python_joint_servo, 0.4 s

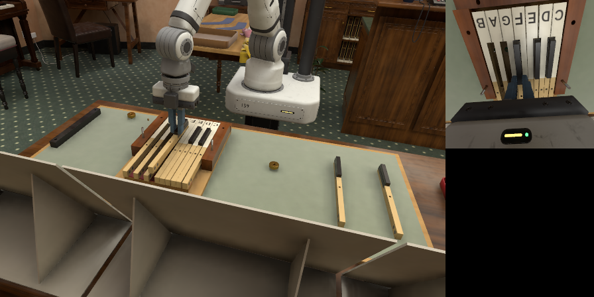R joints 20 27 111 1 41 -21, 530 -166 93, 3 0 -100, -1 100 0, 10. Torso joints 513. Base. Camera 1230 125 529, -81 -19 -55, -25 97 4
arm.servo_j([0.347, 0.465, 1.935, 0.022, 0.710, -0.373])
arm.gripper.move(0.010)
torso.move(0.513)
base.move(0.000, 0.000, 0.000)

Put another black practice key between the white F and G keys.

arm.servo_j([0.347, 0.481, 1.941, 0.023, 0.685, -0.374])
arm.gripper.move(0.000)
